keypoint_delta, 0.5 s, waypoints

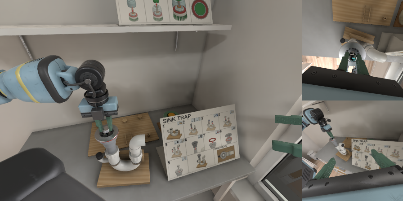R 307 224 209, -68 40 61, 68 4 73, 110. L -169 340 337, -1 100 1, 99 1 14, 23. Base. Camera 644, 0 55 84, 100 0 0

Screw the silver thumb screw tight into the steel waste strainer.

R499499500501500500501500500 L499506499469500476531500520 B500500500
